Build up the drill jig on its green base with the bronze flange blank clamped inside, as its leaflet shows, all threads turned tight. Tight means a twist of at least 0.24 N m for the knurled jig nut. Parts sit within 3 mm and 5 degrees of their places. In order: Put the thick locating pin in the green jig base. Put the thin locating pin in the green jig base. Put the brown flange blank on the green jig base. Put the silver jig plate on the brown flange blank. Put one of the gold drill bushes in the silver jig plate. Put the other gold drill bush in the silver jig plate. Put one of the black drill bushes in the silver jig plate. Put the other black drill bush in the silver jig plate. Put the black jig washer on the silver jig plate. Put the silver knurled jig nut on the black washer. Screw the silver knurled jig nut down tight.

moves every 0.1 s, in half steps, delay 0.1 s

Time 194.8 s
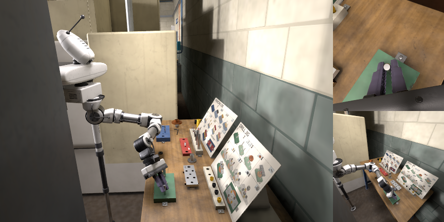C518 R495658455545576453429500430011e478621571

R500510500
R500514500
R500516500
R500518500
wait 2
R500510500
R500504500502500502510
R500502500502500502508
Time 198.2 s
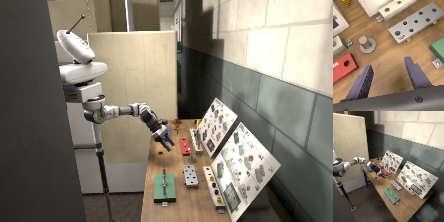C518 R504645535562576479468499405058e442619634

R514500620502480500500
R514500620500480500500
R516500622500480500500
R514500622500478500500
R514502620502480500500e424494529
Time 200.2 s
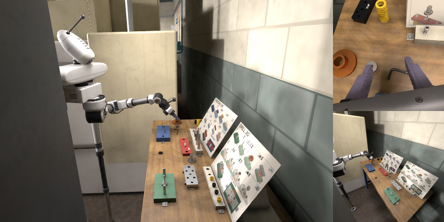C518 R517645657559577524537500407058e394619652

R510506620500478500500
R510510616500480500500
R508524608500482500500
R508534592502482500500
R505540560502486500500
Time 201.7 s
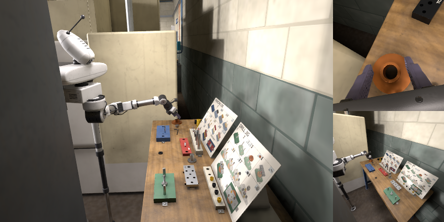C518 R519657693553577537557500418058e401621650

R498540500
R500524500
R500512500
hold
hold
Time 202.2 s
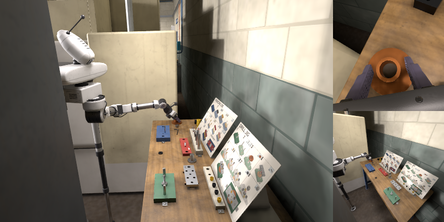C518 R519665693553577537557500418058e401626649

R500498500500500500460
R500500500500500500460
R500500500500500500460
R500502500500500500460
R500500500500500500460
R500500500500500500490
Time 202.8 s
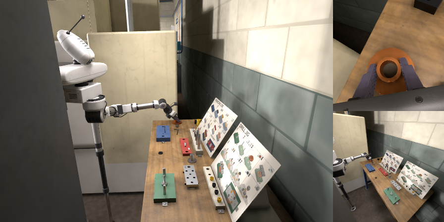C518 R519665693553577537557500418042e401626649

R500500500500500500490
R500500500500500500490
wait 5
R500474500500502500500
R500446494500504498500
R498416478500510498500
R495410454500514498500
R493418424502518498500
R492434400500520498500
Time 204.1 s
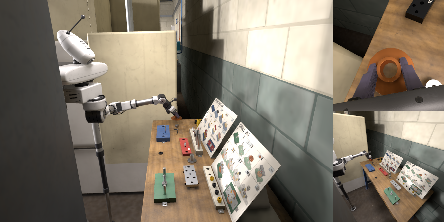C518 R518650686555577532551500414042e397619651

R490454386500520500500e472480506
R488464382500520500500
R488476378500520500500
R488482376500522498500
R488488376500522498500
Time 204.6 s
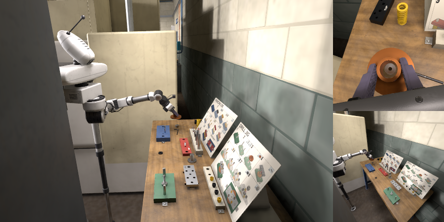C518 R515641657560577523535500406042e392616652

R488492376500520498500
R488494374500520500500
R486496374500520500500
R486494374500522500500
R486496374498522498500
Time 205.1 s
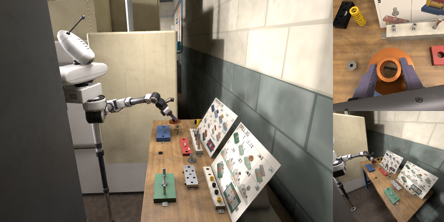C518 R512641626563577512518501402042e394617652

R488496374498522498500
R486496376500520500500
R486496376500520500500
R486496376500520500500
R486496376498520498500
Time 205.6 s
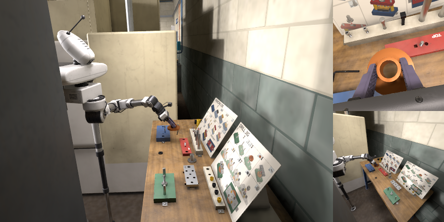C518 R509641598564577502502500400042e403617651

R486494376500520498500
R484496378500522500500
R484496376500522500500
R484496378498520500500
R484496378498520498500
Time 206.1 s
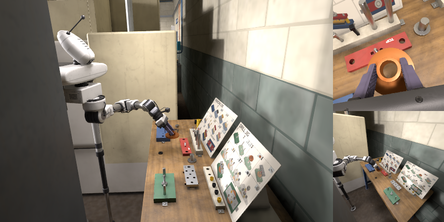C518 R506641564563577489482500402042e425615645

R484496378500520498500
R484498376500522500500
R484498376500522500500e593484436
R484498378500520500500e589484431
R482496378500520498500e585486425
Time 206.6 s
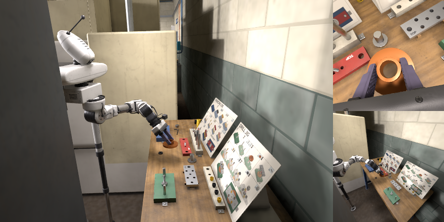C518 R502641533560577478465500406042e449612630

R482496378500520500500
R484496378500520500500
R484496378498520500500
R482496380498522498500
R482496380500522498500
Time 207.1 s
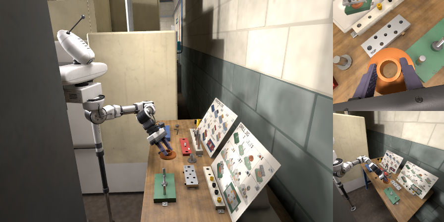C518 R499641501555577467449500414042e468610607

R484498382500520500500
R484498388500518500500
R487502412500516500500
R489510436498512500500
R495534468498506500500
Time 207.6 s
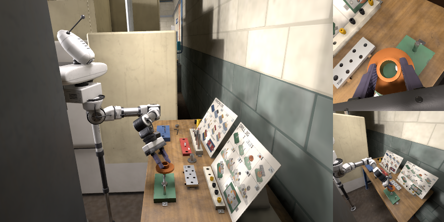C518 R495641476550577460437501423042e476609588

R498556490
R500558502
R500544504
R498522502
hold
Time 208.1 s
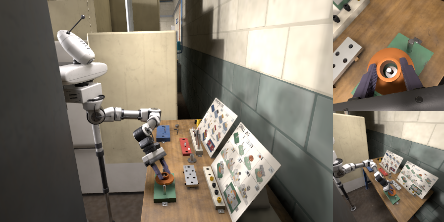C518 R495654472549577458435500424042e476617585

hold
hold
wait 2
R498500502
R498506502
R498510502
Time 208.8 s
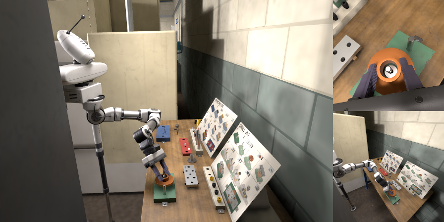C518 R495655472549577458435500424042e476617586

R498508502
R498506502
R498506502
R498508502
R500508502
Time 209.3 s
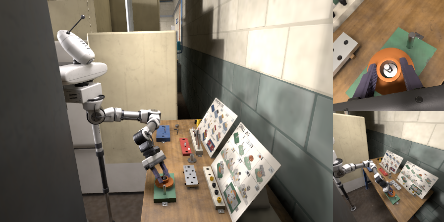C518 R495658472549577458435500424042e475619586

R498508500
R498506500
R498504500
hold
hold
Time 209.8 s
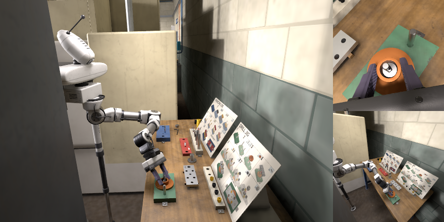C518 R495660472549577458435500424042e475620586

R500502500500500500510
R500502500500500500507
hold
hold
hold
hold
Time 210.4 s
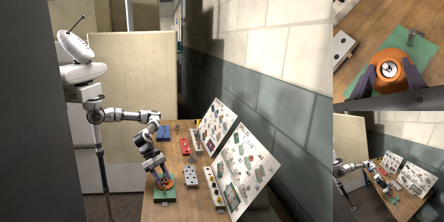C518 R495660472549577458435500424049e475620586

R500492500
R500470500e504478500
R502444502500504500500e504464502
R510428506500516500500e500458520
R522430512502528500527e495456534
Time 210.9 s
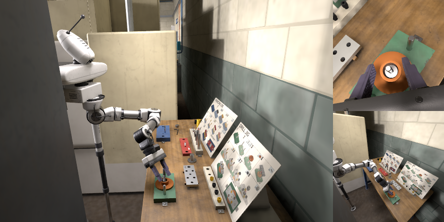C518 R495651472547577456432500427049e475614587

R544444523502536500500e487470552
R560460531500538500500e481484558
R569478537500540502500e479498556
R569492541500540502500
R571502541502542500500
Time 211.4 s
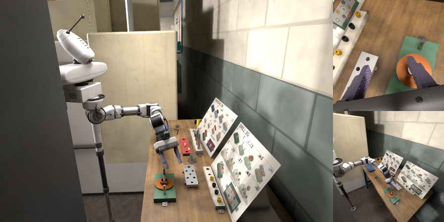C518 R509641480530577444412500453076e472611599

R571510541502542500500
R567524539500542500500
R561536537500540500500
R548552531502538500500
R532556523502534500500
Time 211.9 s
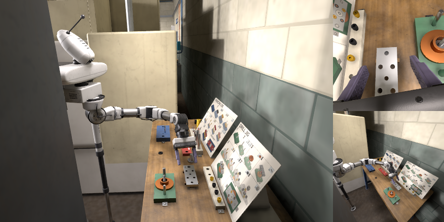C518 R525648490509578438401500486076e470617600

R516550512502526500500
R506534504500516500500
R500516500500508500500
hold
hold
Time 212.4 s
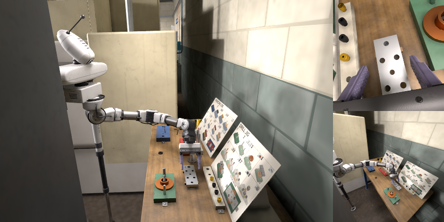C518 R527655491500578437400500500076e471622597

R498514504502498498500
R498528506
R498542506500496500500
R500546502
R498538500
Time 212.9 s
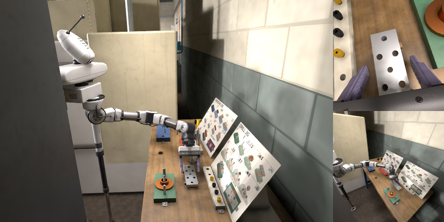C518 R527662492502578438400500498076e469625598

R498524500
hold
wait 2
R500500500500500500460
R500502500500500500460
R500502500500500500460
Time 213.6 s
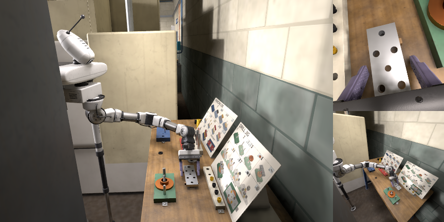C518 R527665492502578438400500498076e469627598

hold
hold
hold
hold
R500500500500500500460
R500500500500500500490
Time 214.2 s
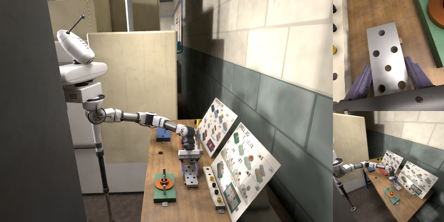C518 R527666492502578438400500498058e469627598

R500500500500500500490
R500500500500500500490
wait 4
R500474500
R496444498
R484412488
R464402481
R443414465
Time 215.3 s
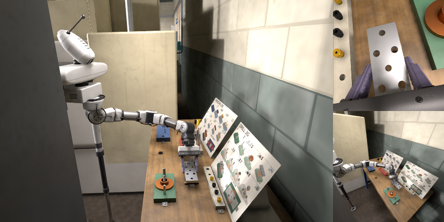C518 R525655491502579438400500498058e470620599

R423434453
R405458442e506486492
R401474440e506494488
R405492444e508494482
R417504451
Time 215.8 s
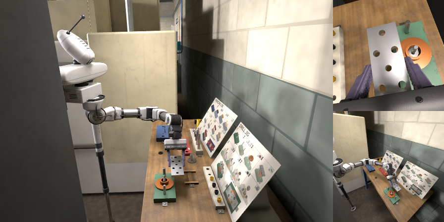C518 R506644479502579438400500497058e472616597

R443514467
R468520483
R490514496
hold
hold
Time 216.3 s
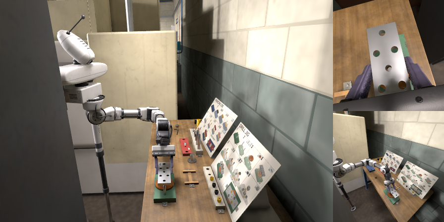C518 R493648472501579438400500498058e473616595

hold
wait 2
R500498502
R500500502
R500504500
R500506500
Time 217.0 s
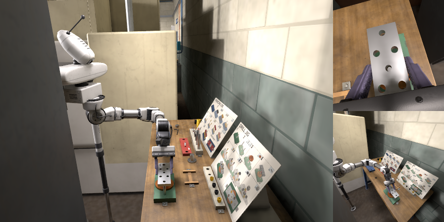C518 R493649472501579438400500498058e473617595

R498506500
R498508502
R500506502498500500500
R500506502
R500506502
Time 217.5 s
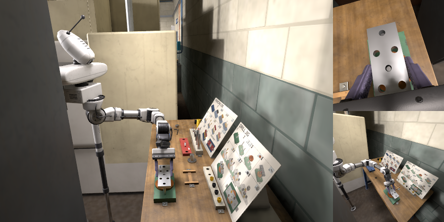C518 R493652471501578438400500498058e472618595

R498506502
R498506502
R500506500
R500506500
R500506502
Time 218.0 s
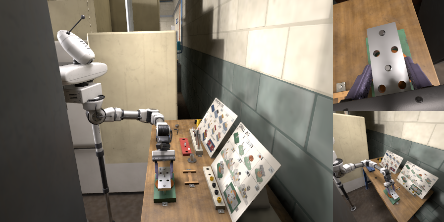C518 R494655471502579438400500498058e472620595

R498506502
R498506502
hold
hold
R500496502
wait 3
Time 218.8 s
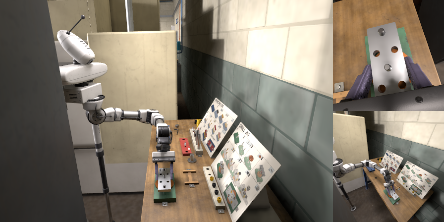C518 R493656472501578438400500498058e472621595

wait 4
R500500500500500500510
R500500500500500500507
hold
hold
R500496502
R498476500
R502456500500498500500
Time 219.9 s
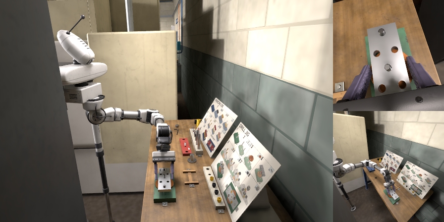C518 R493655472501578438400500498065e472620595

R510446500500492500500
R528448502500484500467
R554460505500474500500
R580474507500466500500
R594486510500462498500
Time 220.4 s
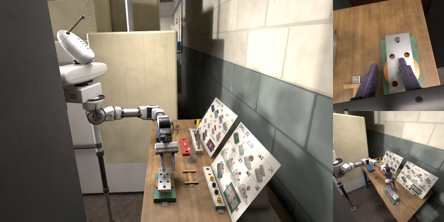C518 R503644473512578439402500481032e474612594

R596494510498462498500
R596498512498462498500
R598502512498460500500
R600502512500460498500
R598502512500460498500
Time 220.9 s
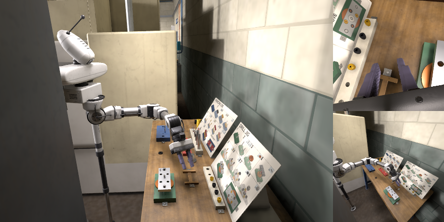C518 R525643475530577444412500452032e475609591

R596504514500460498500
R594508514500460498500
R588518513500462498500
R576526511500468498500
R548530509500476500500
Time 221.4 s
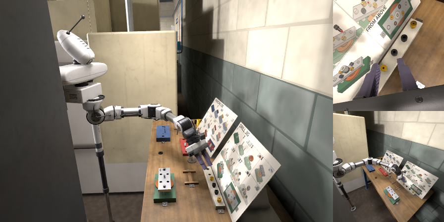C518 R550645478548577458434500425032e478608581

R524526506500484500500
R506514502500492498500
hold
hold
hold
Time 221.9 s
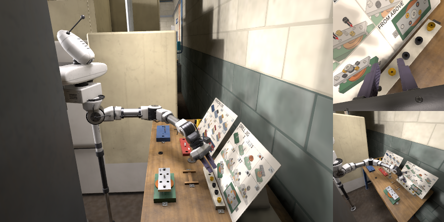C518 R553649479552577462440500420032e478609579

R500518500
R500534498
R500548498
R500548498
R500538500
R498524500
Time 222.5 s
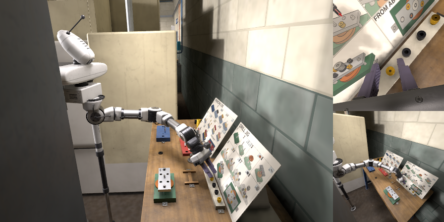C518 R554658479552577462440500420032e478614579

R500510500
hold
R500500500
R498500500500500502468
hold
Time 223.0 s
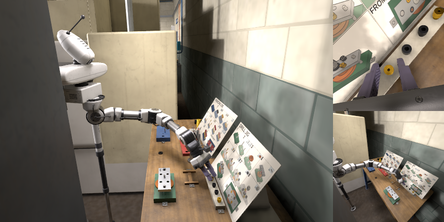C518 R553660479551577462440500420032e477615579

R500500500500500500500
hold
hold
R500502500
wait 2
R500478500
R500454500
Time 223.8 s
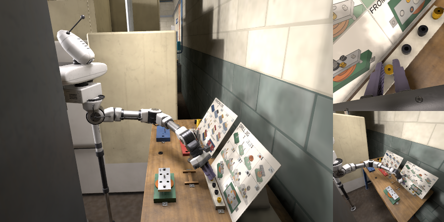C518 R553660479551577462440500420017e478614579

R494432500
R480430502
R454436501
R428446501
R406462498
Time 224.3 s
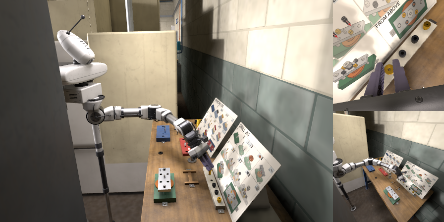C518 R547645479551577462440500420017e477606583

R398474500
R392486500
R392492500
R390498500
R392502500
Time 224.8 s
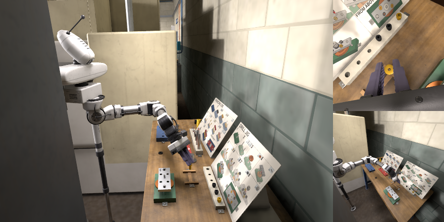C518 R524640479552577462440501420017e476604590

R398508500498500500500
R410516501
R438522499
R468522499
R488516500
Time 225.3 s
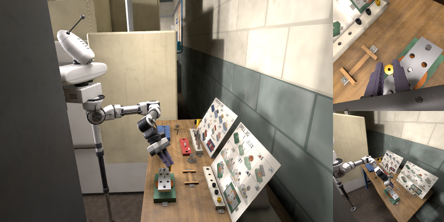C518 R500643479552576461440500420017e475605592

R496508500
hold
hold
R500502500
R500504500
R500508500
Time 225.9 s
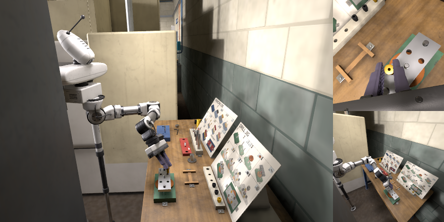C518 R499645479551577461440500420017e475606592

R500510500
R498512500
R498512500
R498512500
R500518500
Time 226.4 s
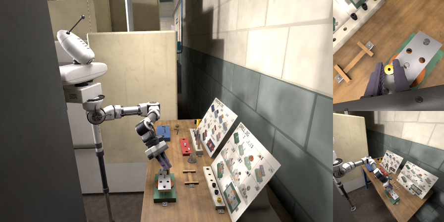C518 R499647480552576461440500420017e475607592

R502502500500500500500
hold
R502498498
hold
hold
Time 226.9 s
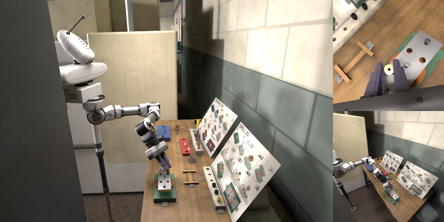C518 R499647479552576461440500420017e475607592

hold
R500500500500500502500
R500502500502502502500
R500504500
R500506500
R500508500
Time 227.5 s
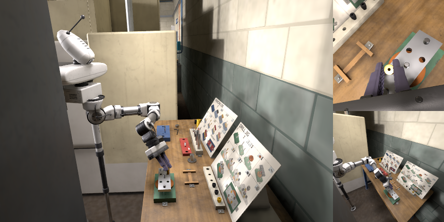C518 R499647479551577461439500421017e475607592

hold
hold
hold
R498508500
R500508500
hold
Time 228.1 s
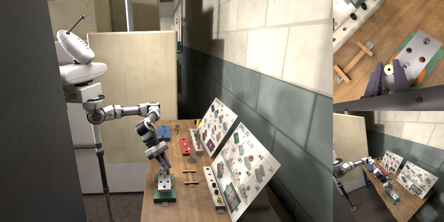C518 R499647480552576461439501420017e475607592

R504508500
R504508498
R504508496
R502506496
R500508496
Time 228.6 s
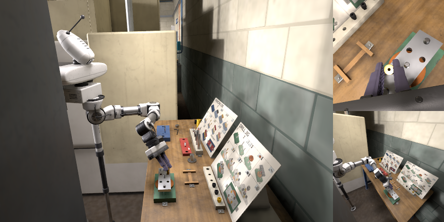C518 R499647479551577461439500420017e475607592

hold
R498508498
R496508498
R494508500
R496508502
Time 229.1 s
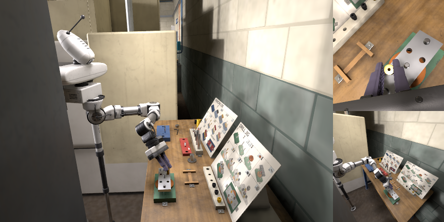C518 R499647479552576461440501420017e475607591

hold
R498506498
R498506496500498502500
R500508498
hold
